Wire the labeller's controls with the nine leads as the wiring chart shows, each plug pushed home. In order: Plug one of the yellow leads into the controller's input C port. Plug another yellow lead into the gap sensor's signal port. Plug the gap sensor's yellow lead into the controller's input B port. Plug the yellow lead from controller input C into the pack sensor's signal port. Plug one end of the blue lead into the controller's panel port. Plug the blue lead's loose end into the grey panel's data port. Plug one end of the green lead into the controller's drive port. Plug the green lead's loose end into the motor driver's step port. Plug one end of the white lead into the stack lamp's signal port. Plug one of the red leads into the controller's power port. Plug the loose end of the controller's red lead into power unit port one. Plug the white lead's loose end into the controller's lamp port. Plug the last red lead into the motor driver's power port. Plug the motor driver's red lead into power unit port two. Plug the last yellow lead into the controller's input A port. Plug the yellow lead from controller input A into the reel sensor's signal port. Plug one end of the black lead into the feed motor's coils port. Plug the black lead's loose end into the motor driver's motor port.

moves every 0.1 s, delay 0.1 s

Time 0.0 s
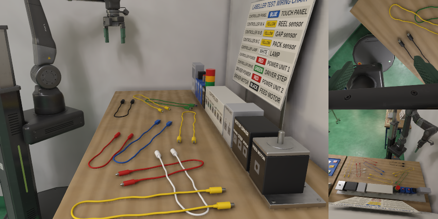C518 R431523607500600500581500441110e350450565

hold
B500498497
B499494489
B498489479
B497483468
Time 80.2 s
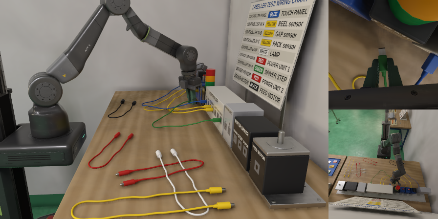C518 R530588548513599509557500418014e447477525

R500466449502507497500
R500471445501508497500
R499477443501508497500
R499485440501508497500
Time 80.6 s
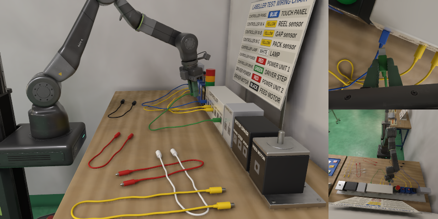C518 R530575530517598510550500413014e440469513

R499492438501507497500
R500497437501507496500
R500499437501508496500
R500499436501508496500
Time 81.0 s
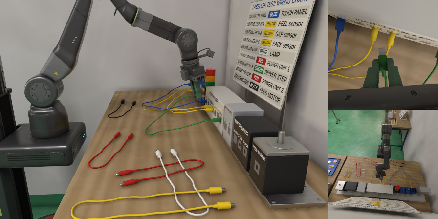C518 R530570505523597510540500408014e437465502

R499499436501508497500
R499499436501508497500
R499499437501507496500
R500500436500507496500
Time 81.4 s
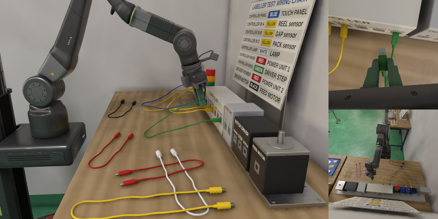C518 R531570474529595509528501404014e437465490

R499501436500508496500
R499504437500508496500
R500506438500508496500
R501509441500507497500
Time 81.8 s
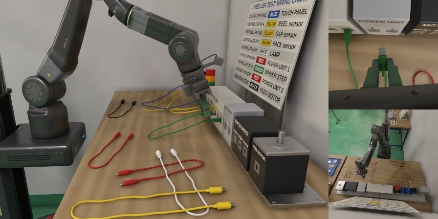C518 R531571447536593507517501401014e439468479

R503513447500507497500
R507517458499505497500
R510519471499504498500
R512519485
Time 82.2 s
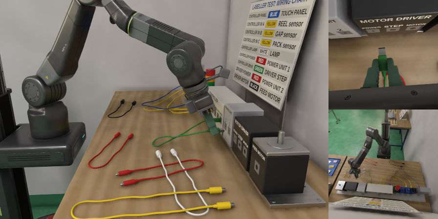C518 R533576426540592504508501400014e445474467

R512517494500501499500
R509511499
R505505501
hold
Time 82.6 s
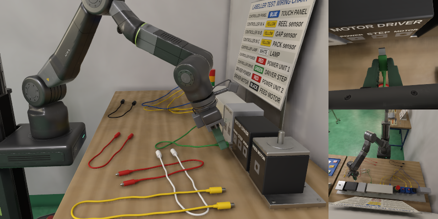C518 R539584419541591503506500400014e450481464

R500500501
hold
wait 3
R499498502
hold
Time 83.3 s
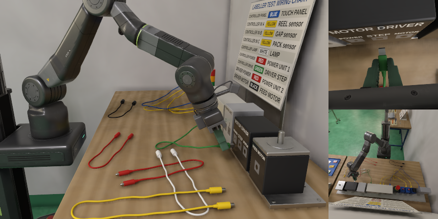C518 R540585419541591503506500400014e451481464

hold
R499499502
hold
hold
hold
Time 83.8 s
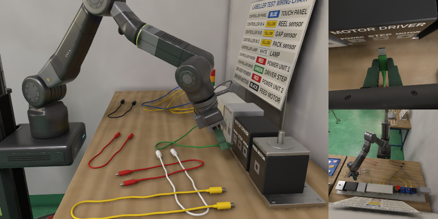C518 R540584420541591503506500400014e451481464

R502499501
R506500501
R508500501
R509499501
R509498502
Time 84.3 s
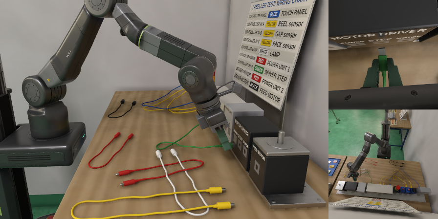C518 R542585420541591503506500400014e453482464

R509499502
R509499501
R510499501
R510499501
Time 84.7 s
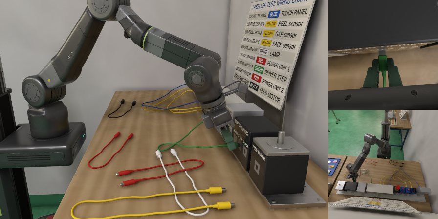C518 R546585420541591503506500400014e455485464

R511499501
hold
hold
R501499500
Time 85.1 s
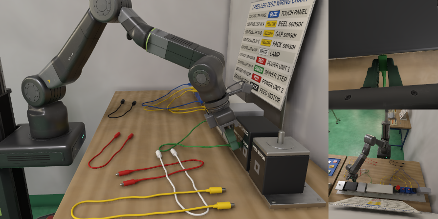C518 R547585420540592503506501400014e456486464

R497499500
R496499500
hold
R497499501
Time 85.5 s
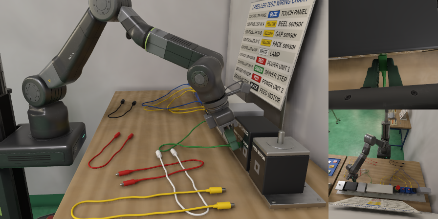C518 R547585420541591503506500400014e455485464

hold
R497499501500500500511
hold
hold
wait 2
